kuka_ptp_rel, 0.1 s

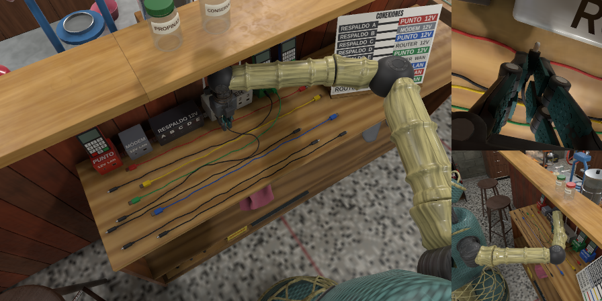R joints 93 38 84 92 -88 -86 60, 811 -148 47, -1 0 -100, -11 -99 0, 10. Torso joints 523. Base. Camera 293 189 958, 40 -26 -88, -59 -81 -3

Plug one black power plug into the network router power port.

PTP_REL {A1 0.11, A2 -0.35, A3 -0.13, A4 -0.51, A5 -0.11, A6 0.14, A7 -0.44}
GRIP(0.0)
